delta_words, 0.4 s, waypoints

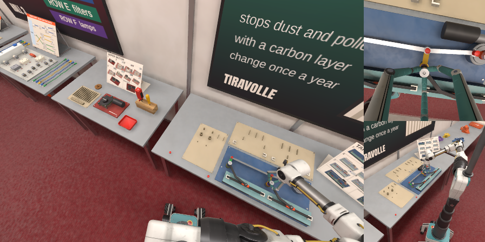R 577 1103 251, 0 100 0, 66 0 -75, 20, tips 0 -16 198, 13 8 199, -16 9 199. Base. Camera 1179, -1 83 55, 100 1 0

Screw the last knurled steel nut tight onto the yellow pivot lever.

R up 1 cw 2 close 15t501516495i477492491m524485490
